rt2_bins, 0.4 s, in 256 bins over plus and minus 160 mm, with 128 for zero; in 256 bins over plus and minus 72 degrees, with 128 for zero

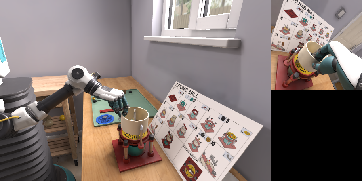R 506 -477 189, 26 -22 -94, 71 -61 34, 0, tips 14 39 124, 23 54 125, 6 54 126, -11 43 56, -22 42 51. Base. Camera 304 -959 490, 45 82 -36, 88 -48 1

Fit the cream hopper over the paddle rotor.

0 129 130 123 126 124 128 255 128 128 128 128 128 128 128 128 128 128 128 128 128 128 128 128 128 128
